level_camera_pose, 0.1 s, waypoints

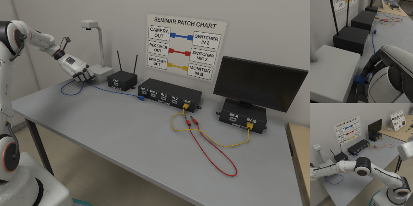R -379 449 988, 22 90 38, 86 0 -50, 4, tips 24 50 153, 25 85 156, 9 64 90, -15 61 80, -31 59 73. Base. Camera 467, 3 51 86, 100 -6 0
R405612497522590538586500450004t500500500i500500500m500500500r500500500l500500500 B500500500

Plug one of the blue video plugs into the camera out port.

R406612500521590538587501451000t504517492i503482491l500501499
